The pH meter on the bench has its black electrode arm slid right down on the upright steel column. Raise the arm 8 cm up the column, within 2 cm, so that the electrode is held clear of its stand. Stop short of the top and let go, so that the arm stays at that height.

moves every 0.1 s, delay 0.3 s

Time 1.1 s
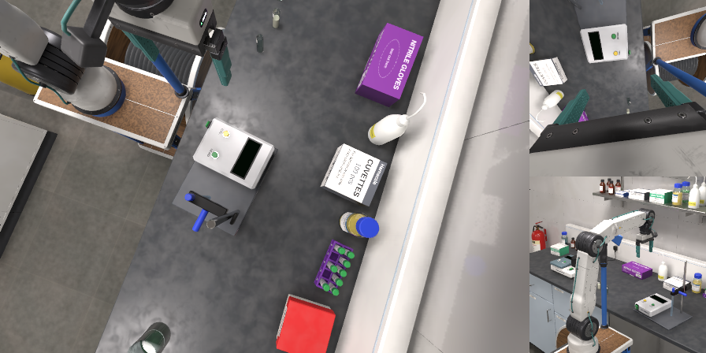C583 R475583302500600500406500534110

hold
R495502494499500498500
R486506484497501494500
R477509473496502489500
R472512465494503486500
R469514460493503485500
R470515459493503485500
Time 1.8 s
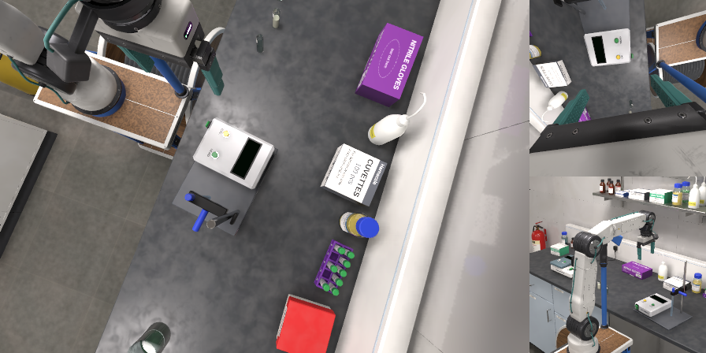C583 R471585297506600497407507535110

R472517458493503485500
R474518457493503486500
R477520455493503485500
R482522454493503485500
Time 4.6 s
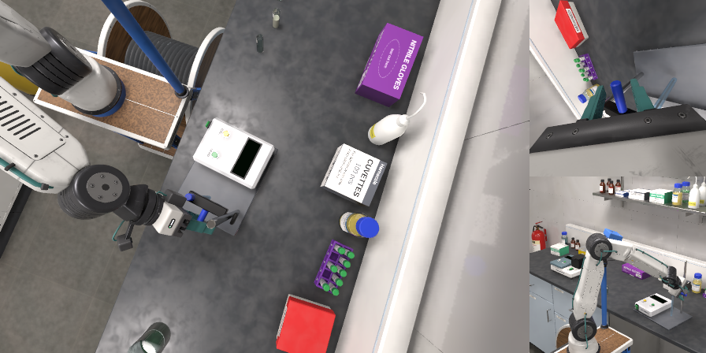C583 R469635236559575469434566535045

R500500500500500500460
hold
hold
R499500500500500500473
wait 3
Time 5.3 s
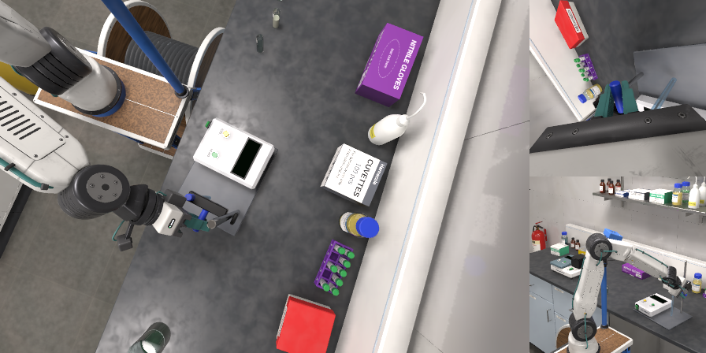C583 R469635236559575469434566535015

R500499500
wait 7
R500498500
hold
hold
hold
R500492500
R500484500
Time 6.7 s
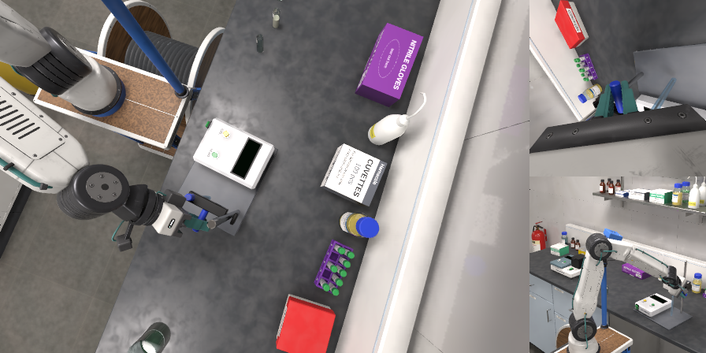C583 R469635236559575469433566535014

R500476500
R500472500
R500471500
R500472500
R500477500
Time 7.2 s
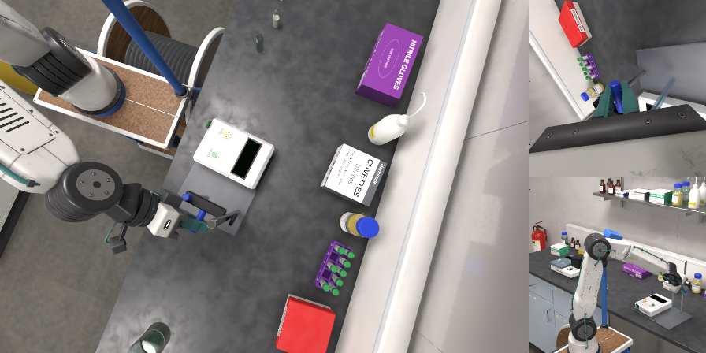C583 R469627236558575470433566535014

R500482500
R500489500
hold
hold
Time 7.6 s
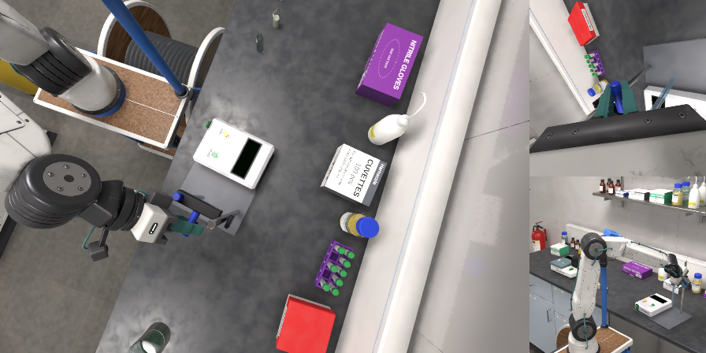C583 R469617237558576470433565535015

hold
R501500500499501499530
hold
hold
hold
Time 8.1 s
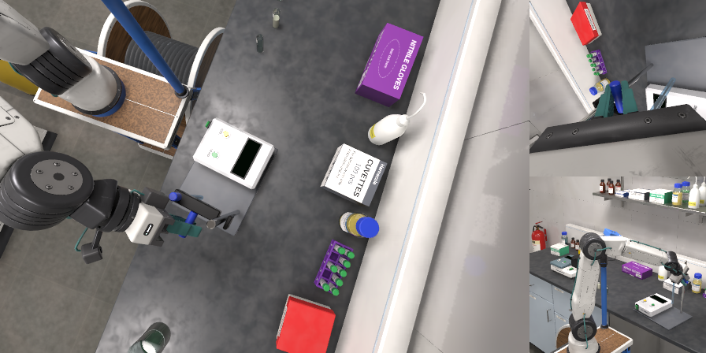C583 R469615237558575470433566535014

hold
hold
hold
hold
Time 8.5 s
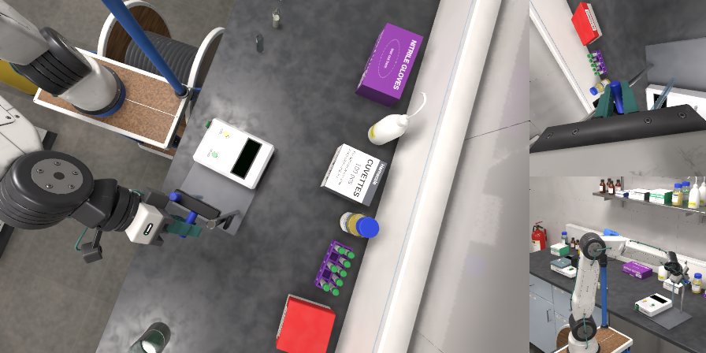C583 R469615236558575469433566535029

R496496502500500500540
R490488505500500500540
R484479508500500500535
R479472511
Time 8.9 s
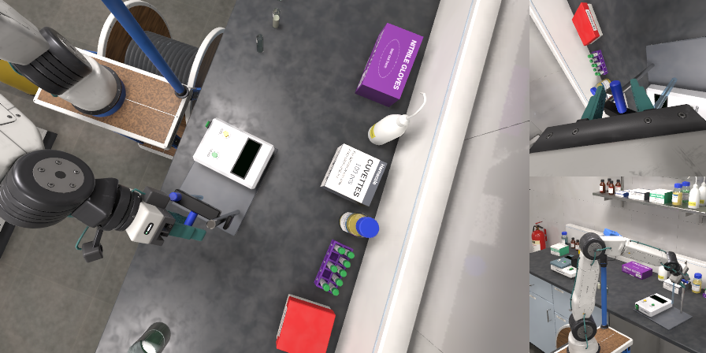C583 R469614237559575469434566535074

R477470512
R477471512
R481476510
R486481508
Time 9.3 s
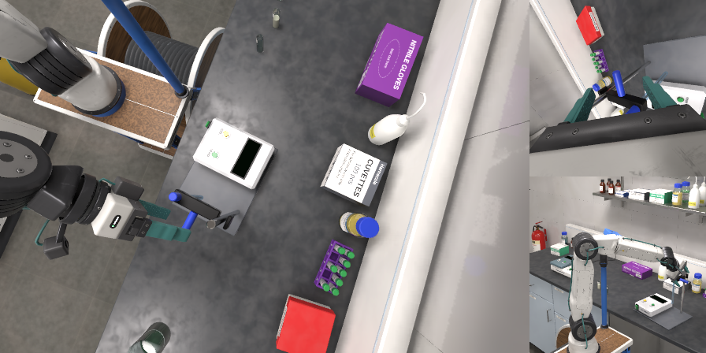C583 R461604241559575469434567535090

R491488504
hold
hold
hold
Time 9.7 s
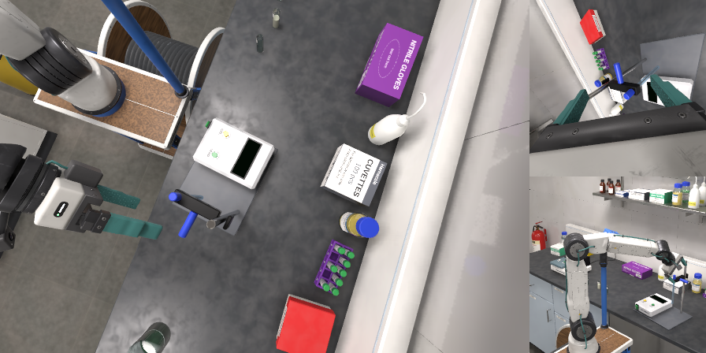C583 R454594245559575469434567535109

hold
hold
hold
R500501500
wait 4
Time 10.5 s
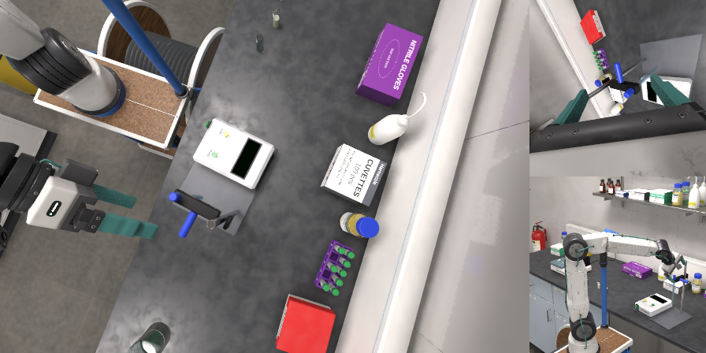C583 R453594245559575469434566535109

hold
hold
hold
hold
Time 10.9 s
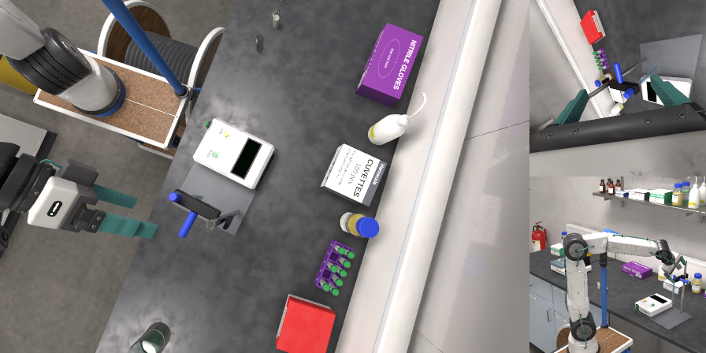C583 R453594245559575469434566535109

hold
hold
hold
hold
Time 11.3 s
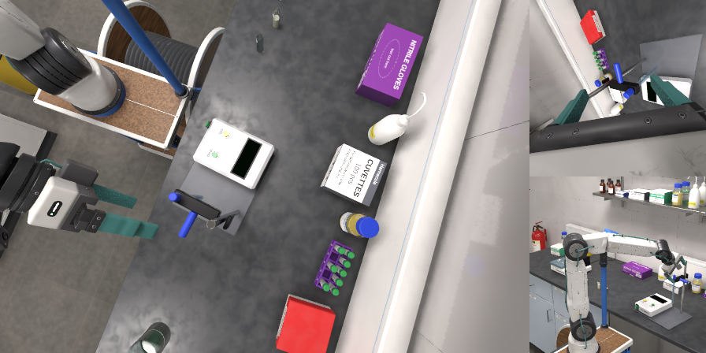C583 R453594245559575469434566535109

done
